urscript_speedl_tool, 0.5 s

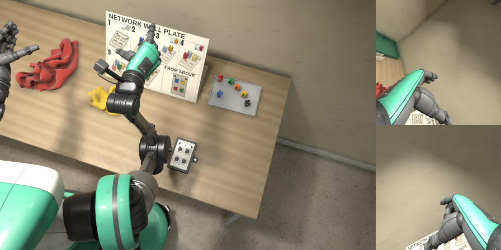R -142 790 553, -34 45 83, 82 -30 49, 72, tips 15 -12 123, 15 106 124, 6 43 74, -10 40 66, -21 39 60. L -456 789 561, 68 -4 73, 72 -8 -69, 96, tips 15 12 123, 21 -106 124, 4 -106 125, -13 -107 122, -28 -104 102. Base. Camera 1339, 0 93 35, 100 0 0

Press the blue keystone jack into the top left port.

speedl(in_tool([0.000, 0.000, 0.000, 0.00, 0.00, 0.00]), a=5) # right
rq_move(65) # right
set_thumb([0.000, 0.000, 0.000]) # right
set_index([0.000, 0.000, 0.000]) # right
set_middle([0.000, 0.000, 0.000]) # right
set_ring([0.000, 0.000, 0.000]) # right
set_little([0.000, 0.000, 0.000]) # right
speedl(in_tool([0.000, 0.000, 0.000, 0.00, 0.00, 0.00]), a=5) # left
rq_move(0) # left
set_thumb([0.000, 0.000, 0.000]) # left
set_index([0.000, 0.000, 0.000]) # left
set_middle([0.000, 0.000, 0.000]) # left
set_ring([0.000, 0.000, 0.000]) # left
set_little([0.000, 0.000, 0.000]) # left
set_base([0.042, 0.017, 0.059])
